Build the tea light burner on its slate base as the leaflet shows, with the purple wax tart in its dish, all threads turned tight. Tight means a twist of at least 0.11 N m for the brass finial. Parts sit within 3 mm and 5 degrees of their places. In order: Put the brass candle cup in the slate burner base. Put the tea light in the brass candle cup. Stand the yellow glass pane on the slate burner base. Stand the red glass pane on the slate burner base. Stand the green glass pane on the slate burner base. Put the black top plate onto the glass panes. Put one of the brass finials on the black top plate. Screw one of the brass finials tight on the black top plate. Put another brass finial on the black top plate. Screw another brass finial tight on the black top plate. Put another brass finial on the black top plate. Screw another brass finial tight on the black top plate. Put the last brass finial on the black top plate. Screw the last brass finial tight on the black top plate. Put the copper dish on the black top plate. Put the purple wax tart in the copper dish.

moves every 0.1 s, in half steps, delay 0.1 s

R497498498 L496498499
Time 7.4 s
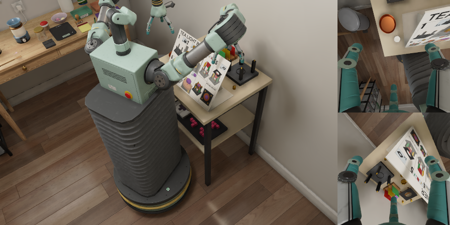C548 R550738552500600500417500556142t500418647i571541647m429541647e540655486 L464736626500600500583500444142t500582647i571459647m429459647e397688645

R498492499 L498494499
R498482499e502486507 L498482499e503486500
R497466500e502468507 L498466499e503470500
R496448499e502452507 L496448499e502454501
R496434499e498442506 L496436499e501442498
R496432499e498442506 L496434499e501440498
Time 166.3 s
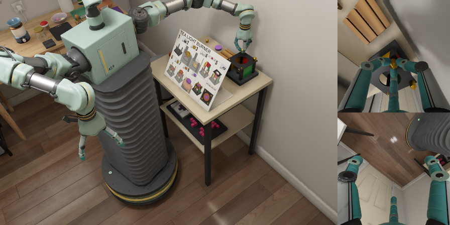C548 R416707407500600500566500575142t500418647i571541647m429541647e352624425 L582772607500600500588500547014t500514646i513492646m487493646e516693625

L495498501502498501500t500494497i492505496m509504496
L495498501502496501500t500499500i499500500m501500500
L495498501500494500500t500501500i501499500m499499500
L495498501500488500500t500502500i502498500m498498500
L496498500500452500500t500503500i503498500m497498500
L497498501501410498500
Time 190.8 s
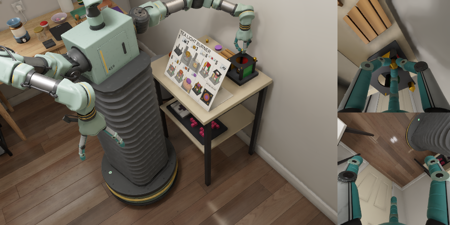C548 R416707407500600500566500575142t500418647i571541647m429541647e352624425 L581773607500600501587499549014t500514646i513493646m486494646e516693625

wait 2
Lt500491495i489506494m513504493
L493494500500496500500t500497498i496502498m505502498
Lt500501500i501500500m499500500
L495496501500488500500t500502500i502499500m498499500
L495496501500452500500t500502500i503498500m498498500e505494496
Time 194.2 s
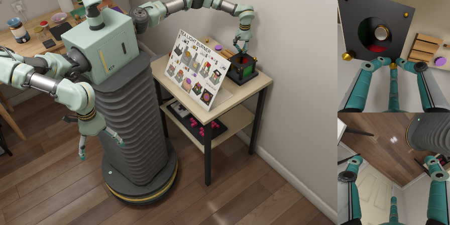C548 R416707407500600500566500575142t500418647i571541647m429541647e352624425 L581773607500600501402500522014t500514647i513492647m486492646e516694625

L497496501500606500500
L497496501500630500500
L496496500500638500500t500490495i487509493m513505493
L496496500500640500500t500489494i486510491m515506492e507496495
L496496500500640500500t500488494i485511491m516507491
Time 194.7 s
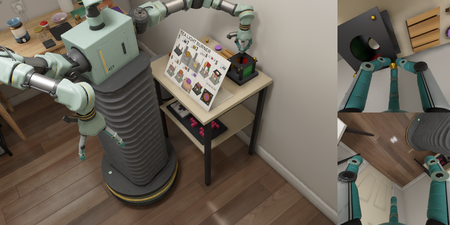C548 R416707407500600500566500575142t500418647i571541647m429541647e352624425 L581773607500600501438500579014t500514646i513492647m486493646e515694625

L497496498500640500500i484511490m517508490
L497496498500642500500
L496496500502642501500m518507490
L496496500502642501500
L494496499502640501500
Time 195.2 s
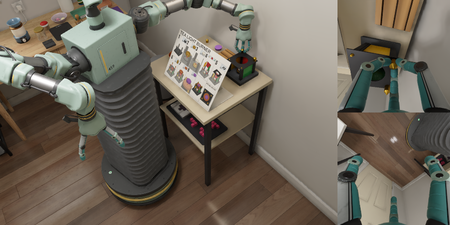C548 R416707407500600500566500575142t500418647i571541647m429541647e352624425 L581773607500600500534499594013t500514646i512492647m486493646e516693625

L494496499499616502500
L494496499499574502500
Lt500487493i485511491m518506491
hold
hold
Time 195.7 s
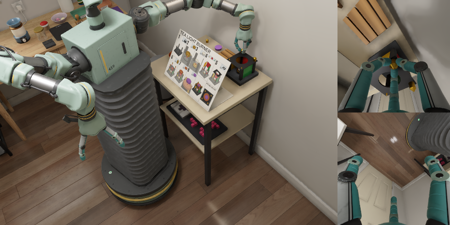C548 R416707407500600500566500575142t500418647i571541647m429541647e352624425 L581773607500600500588500548013t500514646i512493647m486494646e516693625

hold
L494496499500498500500t500490495i488508493m513504493
L494496499500496500500t500497498i496503498m505501498
Lt500501500i501500500m499500500
L496496500500488500500t500502500i502499500m498499500
L496496500500452500500t500502500i503498500m497498500
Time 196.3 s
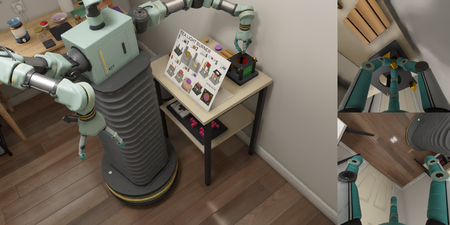C548 R416707407500600500566500575142t500418647i571541647m429541647e352624425 L581773607500600500588500548016t500516647i514493647m485494646e516693625

L496496500500410500500t500503500i503497500m497497500
L497496501500378500500m498498500
L497496501501366498500i502498500
L497496501501362498500
L496498500501360498500m500499500
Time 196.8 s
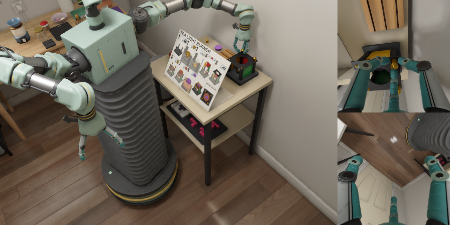C548 R416707407500600500566500575142t500418647i571541647m429541647e352624425 L581773607500600500554500584024t500520647i517490647m482491646e516693625

L497496501500360500500t500501500e506498494
L498496499500360500500
L498496499500360500500
L497496498501360498500
L496496500501360498500
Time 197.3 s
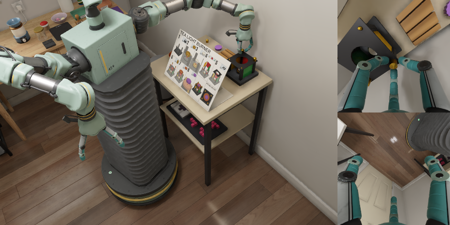C548 R416707407500600500566500575142t500418647i571541647m429541647e352624425 L581773607500600501449499586026t500521647i518489647m482490646e516693625

L497496501501368498500
L497496501499406497500
L497496501498448499500
hold
hold
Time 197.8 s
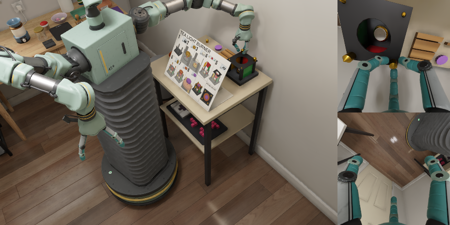C548 R416707407500600500566500575142t500418647i571541647m429541647e352624425 L581773607500600501403500524026t500521647i518489647m482490646e516694625

hold
hold
Lt500494500i495503500m504502501
Lm504502501
Lt500494500i495503500m505502500
Lt500494499i499501499m506503499
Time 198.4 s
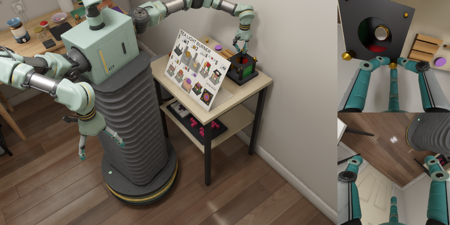C548 R416707407500600500566500575142t500418647i571541647m429541647e352624425 L581773607500600500402500522019t500516647i515491647m484491647e516694625

Lt500496499m502501499
Lt500495497i492505496m508504496
Lt500492495i486508493m512507493
Lt500491496i485508493m513508493
L498496499501524498500t500491496i487508493m513507493
L497496501500566500500
L497496501500606500500
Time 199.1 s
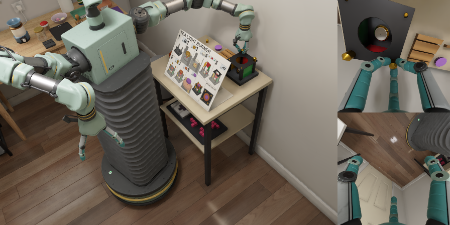C548 R416707407500600500566500575142t500418647i571541647m429541647e352624425 L581773607500600500402500522014t500513646i514492647m486493647e516694625

L497496501500630500500
L497496498500638500500t500490495i486508493m514506493
L497496498500642500500t500489495i485509492m516507492
L497496498500642500500t500488494i484510491m517508491
L497496498500642500500t500487493i483510490m518508489
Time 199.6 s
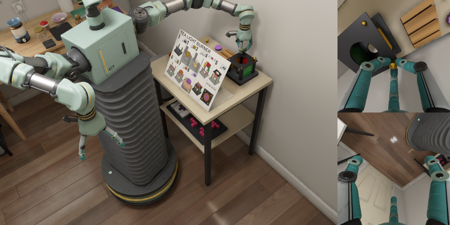C548 R416707407500600500566500575142t500418647i571541647m429541647e352624425 L581773607500600500446500584014t500513646i513492647m486493647e516694625

L497496498500640500500
L495496497500640500500e505496496
L494496499500642500500
L494496499500642500500
L494496499502618501500
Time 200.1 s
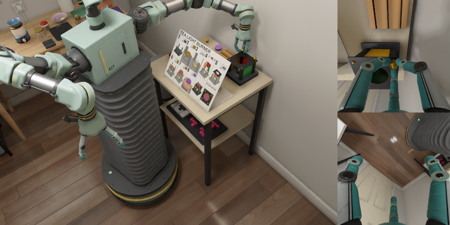C548 R416707407500600500566500575142t500418647i571541647m429541647e352624425 L581773607500600500543500590013t500513646i513492647m486494646e516693625

L494496499502574501500i484510490m519506490
hold
hold
hold
hold
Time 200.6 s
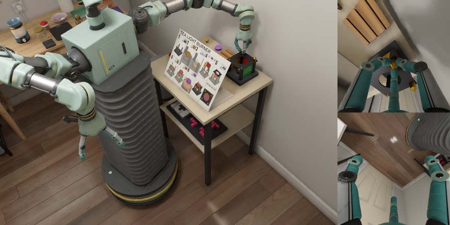C548 R416707407500600500566500575142t500418647i571541647m429541647e352624425 L581773607500600501588499547013t500514646i513493646m486494646e516693625

Lt500490495i488507493m514505493
L494496499500496500500t500497498i496503498m505502498
Lt500501500i501500500m499500500
L493496500500488500500t500502500i502499500m498499500
L495496501500452500500t500502500i502498500m497498500
L496496500500410500500t500503500i503497500m497497500
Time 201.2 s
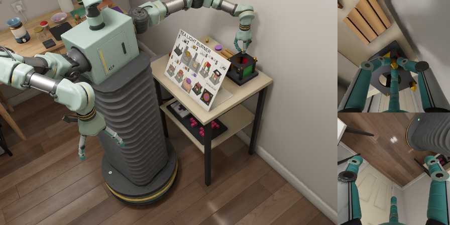C548 R416707407500600500566500575142t500418647i571541647m429541647e352624425 L581773607500600501586499550018t500517647i515492647m484493647e516693625

L497496501498378499500t500503499i503498500m498497500
L498496499498364499500
L497496501498362499500
L497496501500360500500m500499500
L497496498501360498500
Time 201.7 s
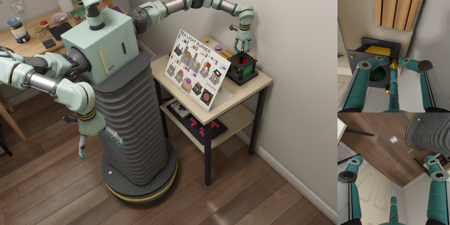C548 R416707407500600500566500575142t500418647i571541647m429541647e352624425 L581773607500600500527500596025t500520646i518490647m482490647e516693625

L496496500501360498500
L497498498501360498500e505496496
L497496501500360500500
L498496499500360500500
L497496501500368500500
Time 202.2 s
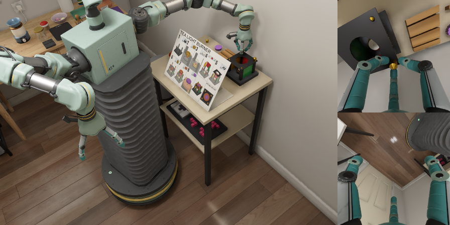C548 R416707407500600500566500575142t500418647i571541647m429541647e352624425 L581773607500600501426500567025t500521646i518490647m482490647e516693625

L497496501500406500500
L497496501500448500500
hold
hold
hold
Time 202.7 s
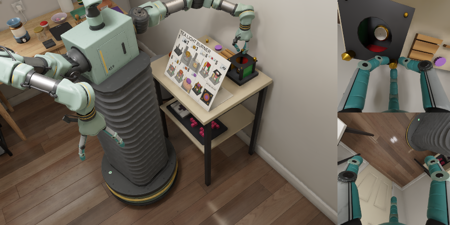C548 R416707407500600500566500575142t500418647i571541647m429541647e352624425 L581773607499600501402499522025t500521646i518490647m482490647e516693625

hold
Lt500496501i495502500m505503500
hold
Lt500495500i495503500m505503500
Lt500494500i499501500m505503500
Lt500494499m501500499
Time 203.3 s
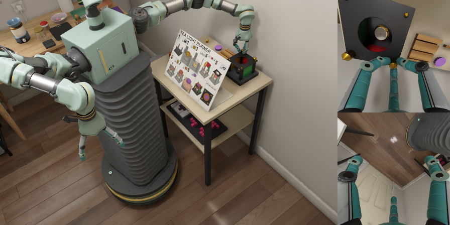C548 R416707407500600500566500575142t500418647i571541647m429541647e352624425 L581773607499600501402499522017t500516647i515491647m485492647e516693625

Lt500498499i495503498m505502498
Lt500494496i488507494m511506494
Lt500489494i482510490m517510490
L496496500501524498500t500488493i481510489m518510489
L496496500500568500500
L496496500500608500500
L497496501500630500500i483510490
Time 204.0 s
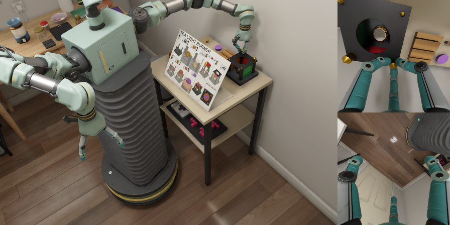C548 R416707407500600500566500575142t500418647i571541647m429541647e352624425 L581773607500600501406499534013t500513646i513492647m487493647e516693625

L496496500500638500500
L496496500500640500500
L496496500499640502500
L496496500499640502500
L496496500499640502500
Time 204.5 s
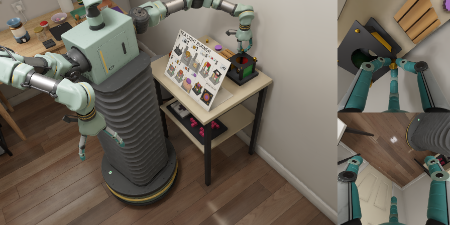C548 R416707407500600500566500575142t500418647i571541647m429541647e352624425 L581773607500600501474500597013t500514646i513492647m486493647e516693625

L496496500500642500500
L496496500500642500500t500488494i484510490m519507489
L494496499500642500500
L494496499502616501500
L494496499500574500500
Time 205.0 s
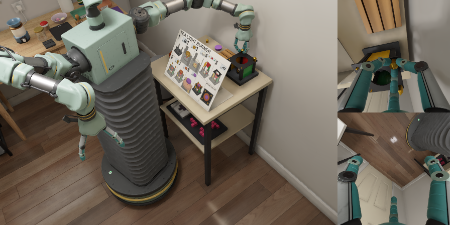C548 R416707407500600500566500575142t500418647i571541647m429541647e352624425 L581773607500600500568500573013t500514646i512492647m486494647e516693625

hold
L494494499500510500500
hold
hold
Lt500490496i488507493m515505493
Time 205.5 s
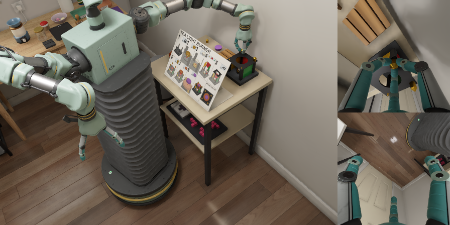C548 R416707407500600500566500575142t500418647i571541647m429541647e352624425 L581773607500600501588500547013t500514646i512493647m486494646e516693625

L496496500500496500500t500497499i496503498m505502498
Lt500501500i501500500m499500500
L496496500500488500500t500502500i502499500m498499500
L496496500500452500500t500503500i502498500m498498500
L496496500500410500500t500503499i503498499m497498499e509496493
L497496501500378500500i503498500
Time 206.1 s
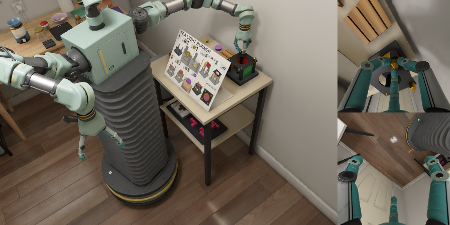C548 R416707407500600500566500575142t500418647i571541647m429541647e352624425 L581773607500600501586500550018t500517647i514492647m484493647e516693625

L498496499501364498500m499498500
L497496501501362498500t500501500
L496496500501360498500
L497496501498360499500m500499500
L497496501498360499500
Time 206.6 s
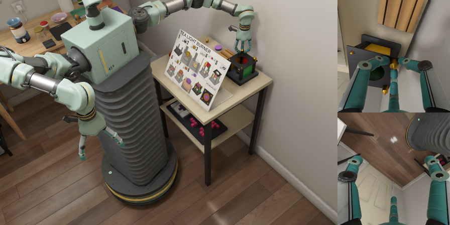C548 R416707407500600500566500575142t500418647i571541647m429541647e352624425 L581773607500600501517499598024t500520646i517490647m482491647e516693625

L497496501498360499500
L497498498500360500500
L497496498500360500500
L497496498501368498500
L497496501501406498500
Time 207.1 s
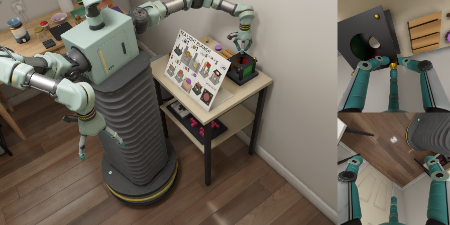C548 R416707407500600500566500575142t500418647i571541647m429541647e352624425 L581773607500600500420500559025t500520646i517490647m482490647e516694625

L497496501501448498500
hold
hold
hold
hold
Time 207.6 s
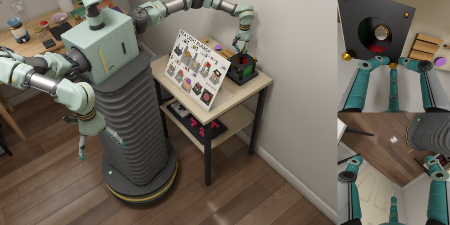C548 R416707407500600500566500575142t500418647i571541647m429541647e352624425 L581773607500600501402500521025t500520646i517490647m482490647e516694625

Lt500496500i496502500m504502500
hold
Lt500496501i495503500m505502500
Lt500496501i499500500m505502500
Lt500495500m501500499
Lt500498499i498501499m502501499
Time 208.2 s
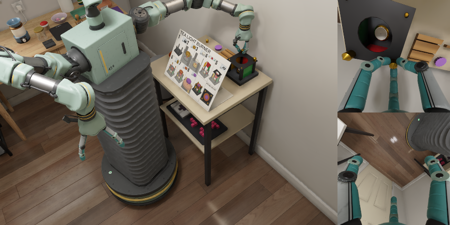C548 R416707407500600500566500575142t500418647i571541647m429541647e352624425 L581773607500600501402500521017t500515647i515491647m486492647e516694625

Lt500495497i491505496m508505496
Lt500491495i485509492m514509493
Lt500489495i484510491m515509492
Lt500491496i487507493m512507494
L496496500500524500500m512506494
L496496500500568500500
L496496500499608502500
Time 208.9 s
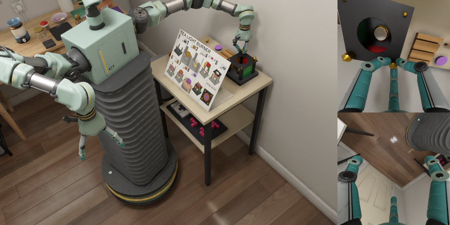C548 R416707407500600500566500575142t500418647i571541647m429541647e352624425 L581773607500600501404500528014t500514646i513492647m487493647e516694625

L497496501499630502500
L496496500499638502500i487509493m514506493
L497496498500640500500t500490495i485510492m516507492
L497496498500642500500t500489494i484510490m517508490
L496496500500642500500t500488494i483511490m518508490e505494496
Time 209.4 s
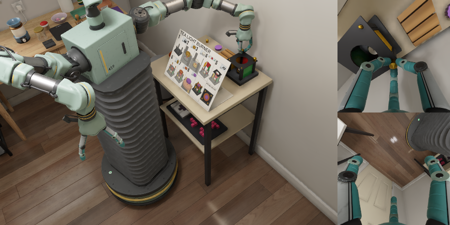C548 R416707407500600500566500575142t500418647i571541647m429541647e352624425 L581773607500600500465500593014t500514646i513492647m486493647e516694625

L496496500500642500500
L496496500500640500500
L494496499500640500500
L494496499500640500500
L494496499502618501500
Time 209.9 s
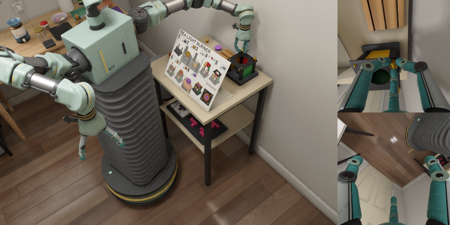C548 R416707407500600500566500575142t500418647i571541647m429541647e352624425 L581773607500600500560500580013t500514646i512493647m486494647e516693625

L494496499502574501500
Li484510490m519506490
L494496499500510500500
hold
hold
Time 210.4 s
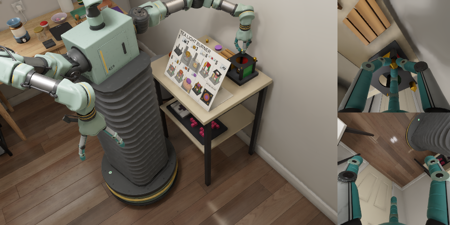C548 R416707407500600500566500575142t500418647i571541647m429541647e352624425 L581773607500600501588499547013t500514647i513493647m487494646e516693625

Lt500490495i488507493m514504493
L495496501500496500500t500497499i496503498m505502498
Lt500501500i501500500m499500500
L495496501500488500500t500502500i502499500m498499500
L496496500500452500500t500503500i503498500m498498500
L496496500500410500500t500503500i503497500m497497500
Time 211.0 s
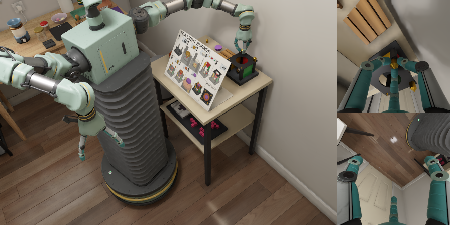C548 R416707407500600500566500575142t500418647i571541647m429541647e352624425 L581773607500600501586500551018t500517647i515493647m484493647e516693625

L497496501500378500500t500503500i503497500m497497500
L498498499500366500500m499498500
L498498499501362498500
L497496498501360498500
L496496500501360498500
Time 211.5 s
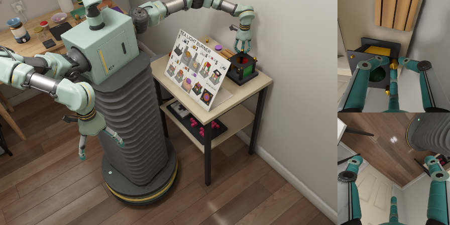C548 R416707407500600500566500575142t500418647i571541647m429541647e352624425 L581773607500600501527499596026t500521647i518490647m482490647e516693625

L497496501499360497500
L497496501498360499500
L497496501498360499500e505500496
L497496501500360500500
L497496498501368498500
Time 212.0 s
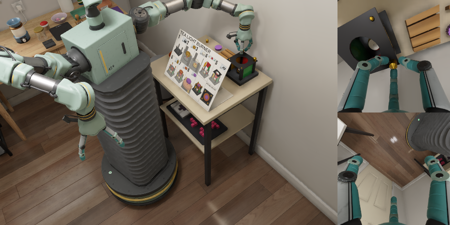C548 R416707407500600500566500575142t500418647i571541647m429541647e352624425 L581773607500600500426500567026t500521647i518489647m482490647e516694625

L497496498501406498500
L496496500500448500500
L497496501
hold
hold
